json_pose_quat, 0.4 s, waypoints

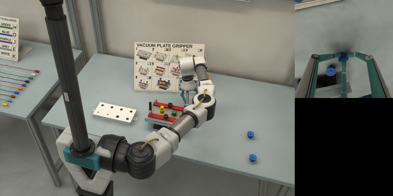R 683 -278 18, -11 -19 -97, -50 -83 22, 19, tips 0 -17 199, 13 7 198, -14 8 198. Base. Camera -538 -441 1246, 69 24 -68, 31 -95 -2
{"arm": {"position": [0.683, -0.278, 0.018], "rotation": [0.109, 0.957, -0.266, -0.030], "gripper": 0.019, "thumb": [0.000, -0.017, 0.199], "index": [0.013, 0.007, 0.198], "middle": [-0.014, 0.008, 0.198]}, "base": [0.000, 0.000, 0.000]}

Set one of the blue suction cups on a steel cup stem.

{"arm": {"position": [0.683, -0.278, 0.022], "gripper": 0.004, "thumb": [0.000, -0.008, 0.196], "index": [0.002, 0.002, 0.195], "middle": [-0.004, 0.002, 0.195]}}
